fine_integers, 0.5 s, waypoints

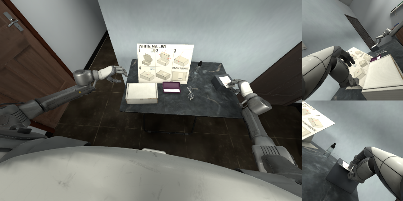R 727 -504 83, 68 20 -71, 68 21 71, 9, tips 16 37 134, 25 62 136, 7 62 136, -11 62 131. L 594 285 172, 36 -53 -77, -43 63 -64, 49, tips 13 -18 134, 25 -83 135, 6 -83 135, -11 -85 132. Base. Camera 123 11 700, 52 8 -85, 16 -99 0
72744,-50360,8255,15133,20450,8401,943,1622,3656,13437,2467,6234,13583,666,6205,13550,-1146,6203,13128,59422,28525,17212,-8151,26579,-9679,4880,1331,-1835,13380,2456,-8319,13505,643,-8349,13524,-1088,-8471,13162,0,0,0

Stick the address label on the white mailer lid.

72753,-50384,8467,15132,20449,8416,28,1656,4383,13277,2411,5568,13454,683,5724,13437,-1146,5379,13137,59435,28513,17201,-8152,26576,-9689,4892,1310,-1806,13381,2452,-8326,13502,645,-8342,13528,-1092,-8452,13160,-7,3,-2
